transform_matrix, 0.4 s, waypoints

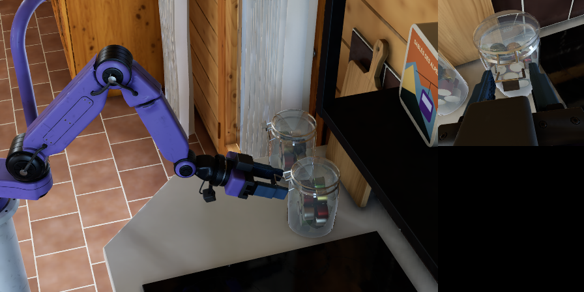R 577 318 121, 78 52 -35, 55 -83 0, 50. Camera 1033 -802 1173, -37 69 -62, 88 47 0
matrix: 0.286 0.553 0.783 0.577 0.194 -0.833 0.518 0.318 0.938 0.004 -0.345 0.121; gripper: 0.050

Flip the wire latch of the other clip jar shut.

matrix: 0.130 0.552 0.824 0.578 0.087 -0.834 0.545 0.319 0.988 0.001 -0.156 0.119
